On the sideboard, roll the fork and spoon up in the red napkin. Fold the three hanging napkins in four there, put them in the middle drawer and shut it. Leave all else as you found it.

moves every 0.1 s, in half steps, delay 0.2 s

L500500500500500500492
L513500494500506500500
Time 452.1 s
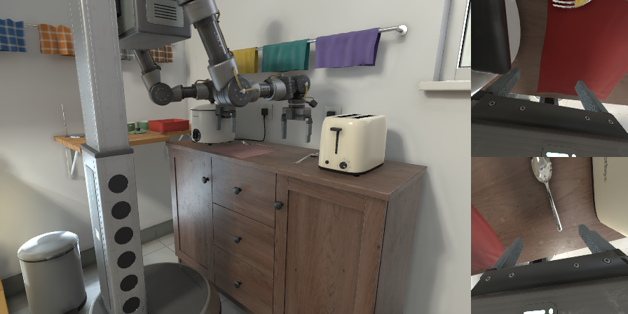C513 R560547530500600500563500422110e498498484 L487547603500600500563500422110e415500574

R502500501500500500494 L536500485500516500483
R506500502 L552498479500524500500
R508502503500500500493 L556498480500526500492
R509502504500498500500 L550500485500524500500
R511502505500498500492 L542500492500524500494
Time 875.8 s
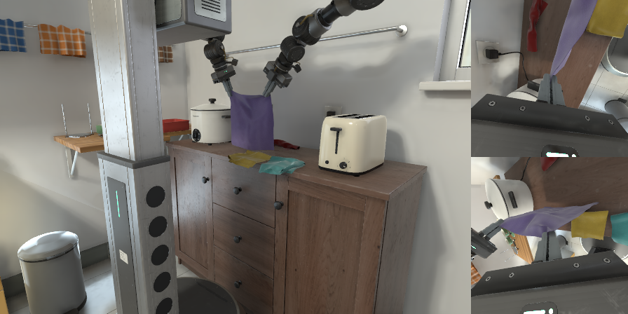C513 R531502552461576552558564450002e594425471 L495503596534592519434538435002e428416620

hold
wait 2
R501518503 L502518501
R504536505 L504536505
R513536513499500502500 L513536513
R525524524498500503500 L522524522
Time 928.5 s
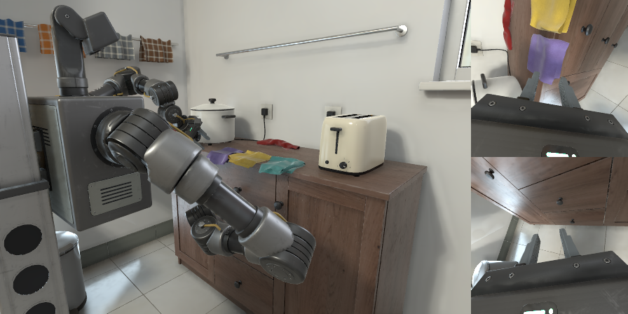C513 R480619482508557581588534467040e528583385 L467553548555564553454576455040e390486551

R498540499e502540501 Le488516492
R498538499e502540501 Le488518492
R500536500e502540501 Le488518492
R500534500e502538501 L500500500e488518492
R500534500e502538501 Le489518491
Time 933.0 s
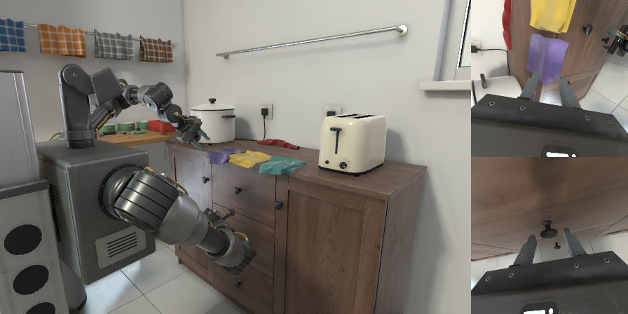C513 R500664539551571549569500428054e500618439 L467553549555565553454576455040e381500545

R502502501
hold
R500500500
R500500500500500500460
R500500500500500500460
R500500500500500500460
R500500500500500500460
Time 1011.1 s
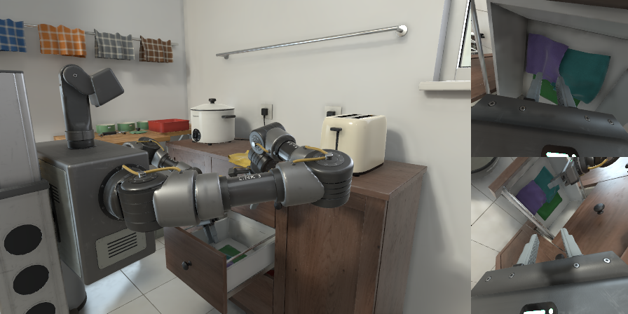C513 R513594482485585551476447582045e549543393 L476655520532589468438545564028e401561554

Re501498498 L500492500e500490500
R500502500e501494498 L500486500e500484500
Re501492498 L500482500e501480498
Re501492498 L500478500e501478498
Re501490498 L500474500e498474499
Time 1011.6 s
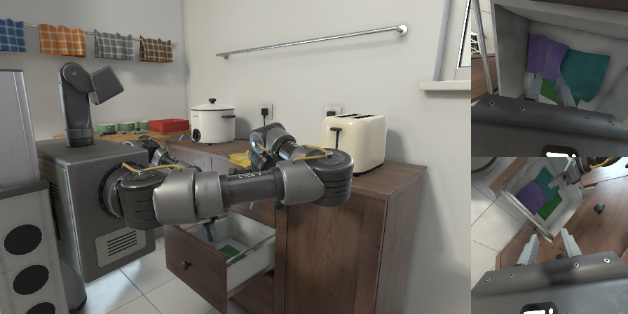C513 R513594482485585551476447582045e549543393 L476653519532589467438545564028e401560554

Re501490498 L500470500e500470500
Re501488498 L500466500e500466500
Re501486498 L498462499e500464500
Re501484498 L500460500e500460500
Re499486497 L500460500e500460500
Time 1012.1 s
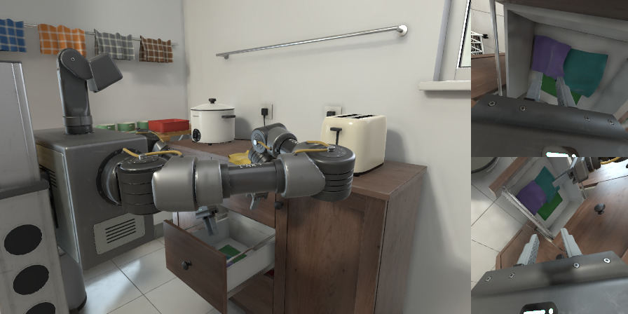C513 R513594482485585551476447582045e549540393 L476644519532589467438545564028e401552554

Re499488497 L500456500e500458500
Re499486497 L500454500e497454501
Re499484497 L500456500e500456500
Re499484497 L500456500e500458500
Re499484497 L500458500e500458500
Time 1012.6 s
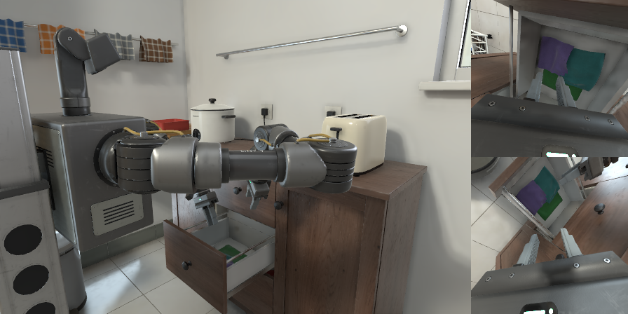C513 R513594482485585551476447582045e549536393 L476633519532589467438545564028e401541554

Re499486497 L500458500e500460500
Re498486496 L500462500e500464500
Re498484496 L500464500e500464500
Re497482498 L500468500e501464498
R500500500e497486498 L500474500e501470498
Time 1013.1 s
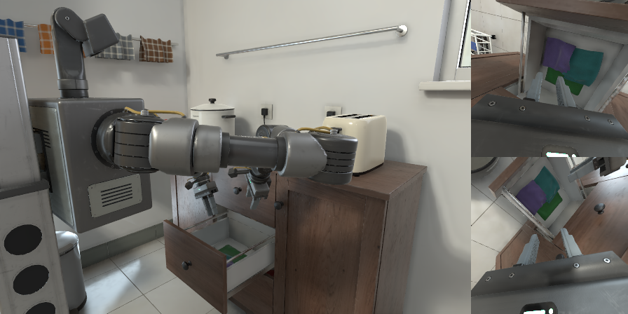C513 R513594482485585551476447582045e549531392 L476621520532589467438545564028e401528554

Re497488498 L500476500e500474500
R500498500 L498482499e500478500
L498486499e502488501
L500490500e497490501
Le500496500
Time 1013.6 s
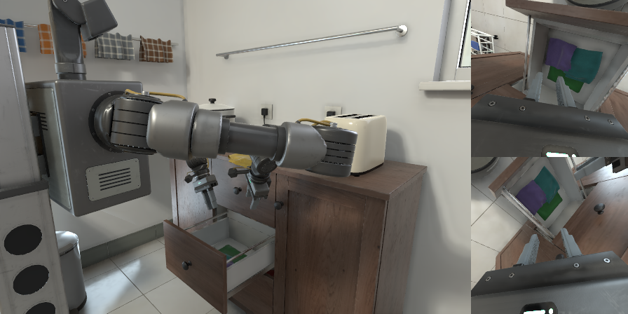C513 R513594482485585551476447582045e548528392 L476616519532589467438545564028e401522554

hold
hold
R499498502502502501500 L500494500500498500500
R497496508511506502500 L496462502500490500500
R493494514519512500500 L493426507500482500500
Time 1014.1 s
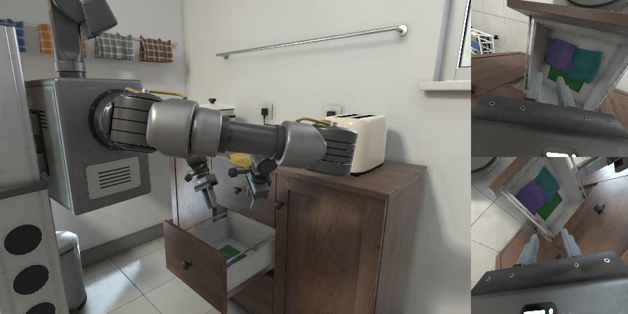C513 R513594482485585551476447581045e548528392 L476615520532589467438545564028e401521554

R491492518523514501500 L491412511501478498500
R491490521523516501500 L490414512500476500503
R493490522523516501500 L488422514500476500500
R493490522525516502503 L488428514500476500500e473452508
R493490522525516502500 L488434514498474499500e471454507
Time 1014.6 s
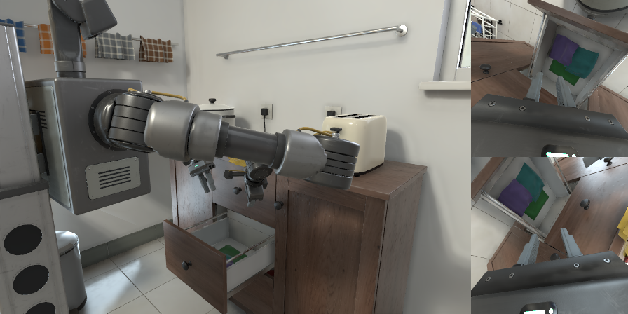C513 R511592487491575566486433573045e548533387 L474596522537589474427546551028e394511558

R492488523526516500500 L488438518498472496500
R491488525524514499500 L487444520499472494500
R491488525523514501500 L485446523499470494500
R492488526525516502500 L485450523499468494503
R491488528525516502500 L485450526499468494500
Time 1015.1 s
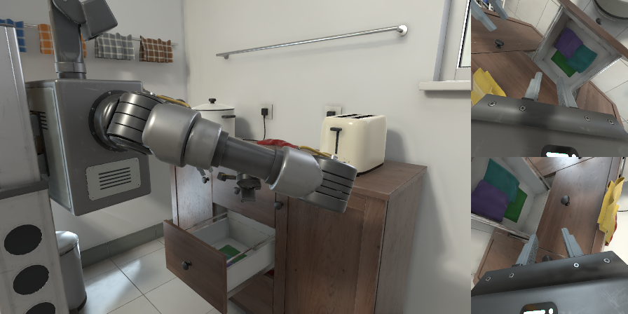C513 R509589493501558581496419558048e545543383 L470579527546587484418548531031e385500560

R491488528523514501503 L485454526499470494500
R491486528524514499500 L486456529499470494500
R490486529526516500500 L486458529499470494500
R491488528524516499500 L486462529499472497500
R495490523521516497500e453568517 L487470523499476497500e486472496
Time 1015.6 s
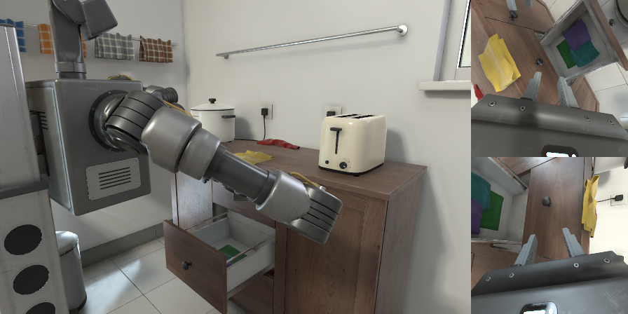C513 R507585502513537592505407537051e536563383 L466565535554584499416554503034e375492561

R495492518518514495500 L491478518499482497500
R496492517514514493500 L493482514499484497500
R496492517513514492500 L493484514499484497503
R496492517514514493500 L493484514501484498500
R493492517514514493500 L491484513502484497500
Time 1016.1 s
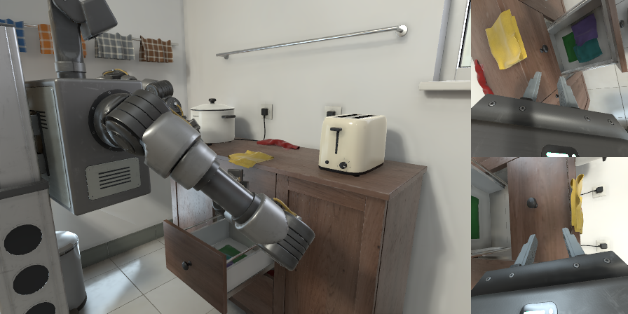C513 R506583506526523594504403523051e526576387 L464559539555583508418556489034e372488561

R493492517514514493500 L492484512502484497500
R496492517514514493500 L494486513502484497500
R496492517514514493500 L494486513502484497500
R496492517513514492503 L494486513502484497500
R495490518513514492500 L493486514502484497500
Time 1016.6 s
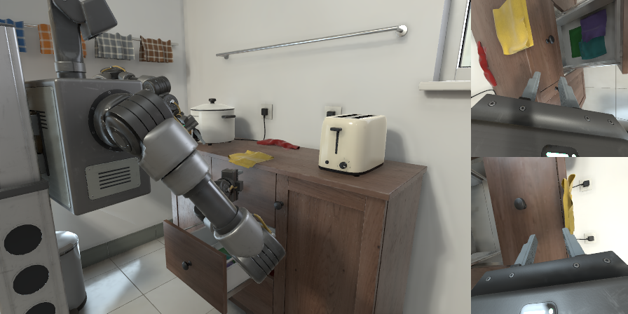C513 R504582511538510592500401510051e512588394 L462555543556581517422559478037e371485560

R495490518514514493500 L491488513502484497500
R494490520514514493500 L493488514502484497500
R495492518514514493500 L493486514502484497500
R495492518513514494500 L493488514501484498500
R495490518513514494500 L494488513502484497503
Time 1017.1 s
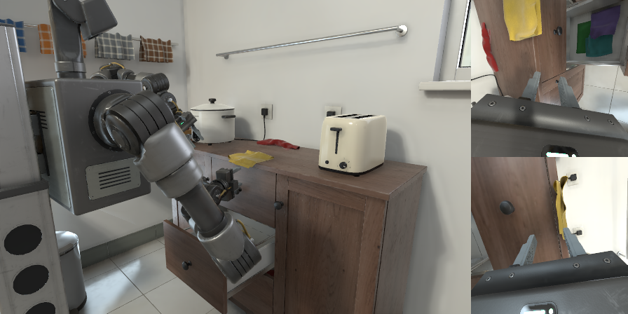C513 R503579516550495587493400498054e500595402 L460552547555579527428562467037e371482559

R494490520513514492500 L493488514502484497500
R494490520513512492500 L491490513502484497500
R494490520514512493500 L493490514502482497500
R494490520513514494503 L494490513502482497500e511480491
R494490520512514493500 L493490514501484498500e508480491
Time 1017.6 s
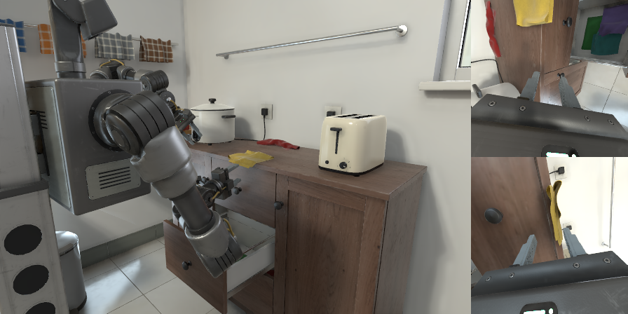C513 R502577521559481579486402487054e489598412 L458549551553577537436564458040e372478557

R496488521513514492500 L493490514502484497500e508484491
R496490521514512493500e448502535 L493492514502484497500e509482489
R495492518513512494500 L494494513502484497500e510478488
R496496509 L496494507e506484492
hold
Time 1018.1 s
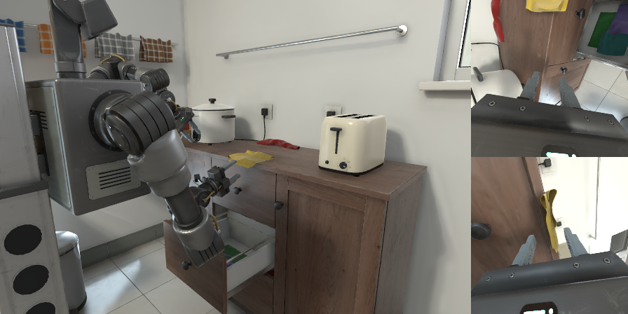C513 R500574527567467567477406476057e474598424 L456546555549574546446567449040e375472554

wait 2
L500500500
R502498501
R509496508
R518494517500502500497
R520490520
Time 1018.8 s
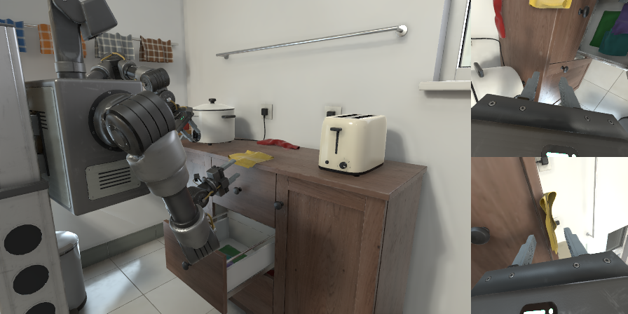C513 R500574528567466566476406476057e474598425 L455546555548574547447567449040e376472554

R517490518500500500500
R513488513
R511488509
R507492504
hold
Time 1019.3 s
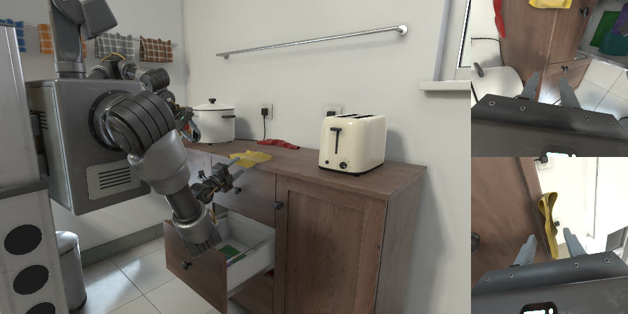C513 R505571532568466565476406476054e475596429 L455546555548574547447567449040e376472554

hold
R500500500500500500496
R502496501499500502500
R503492502495500504500
R503490502494500506500
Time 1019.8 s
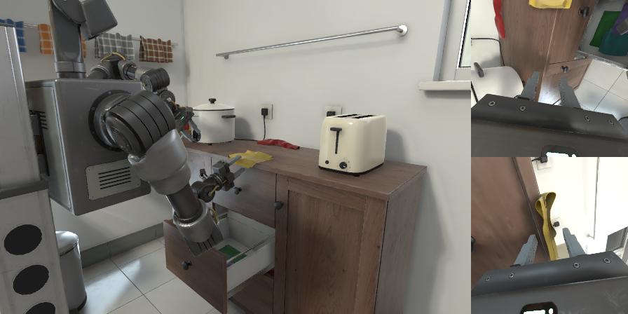C513 R506570533568466565476406476049e476595429 L456546555548574547447567449040e376472554

R502490501494500506497
R502490501496500507500
R502490501497500505500
R501490503497500505500
R502490501495500504500
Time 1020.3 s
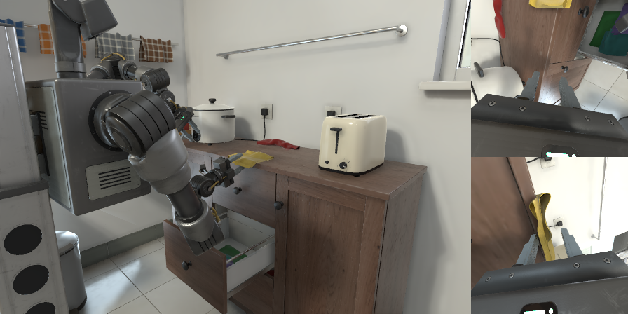C513 R506568533569473567481404481047e477595430 L455546555548574547447567449040e376472554

R502488501495500504500
R502488501494500506497
R502490501494500506500
R502492501496500507500
R502492501496500507500
